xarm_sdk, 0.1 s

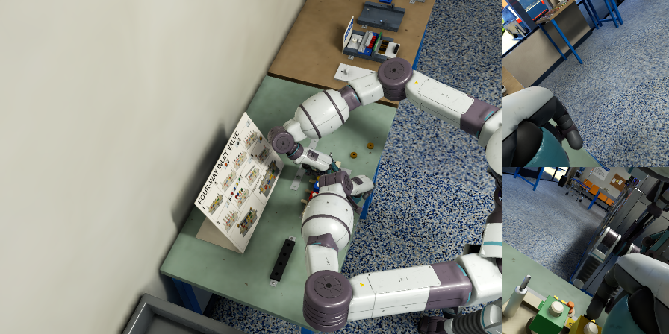R 652 -131 72, -18 -3 -98, -98 -3 18, 19, tips 24 31 134, 25 85 135, 9 56 78. L 492 -32 133, 0 -1 -100, 38 92 0, 25, tips 25 -27 133, 25 -90 136, 8 -55 93. Base. Camera 334 975 1772, 28 -50 -82, -91 -40 -7
right.set_servo_cartesian([652.1, -131.2, 72.3, 169.5, -1.2, -88.0])
right.set_gripper_position(139)
right.move_thumb(23.7, 30.6, 133.7)
right.move_index(25.5, 84.7, 135.5)
right.move_middle(8.8, 56.3, 78.3)
left.set_servo_cartesian([491.5, -31.5, 132.9, -179.8, 0.3, 157.6])
left.set_gripper_position(179)
left.move_thumb(24.6, -26.6, 133.0)
left.move_index(24.8, -89.5, 135.7)
left.move_middle(8.5, -54.6, 92.7)
base.move(0.0, 0.0, 0.0)

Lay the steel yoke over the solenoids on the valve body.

right.set_servo_cartesian([652.1, -131.2, 73.4, 169.5, -1.2, -88.0])
right.set_gripper_position(182)
right.move_thumb(23.8, 26.0, 133.6)
right.move_index(24.5, 89.3, 135.4)
right.move_middle(8.8, 55.3, 84.3)
left.set_servo_cartesian([491.4, -31.5, 133.0, -179.8, 0.3, 157.6])
left.set_gripper_position(182)
left.move_thumb(24.7, -26.5, 133.0)
left.move_middle(8.5, -54.6, 92.8)
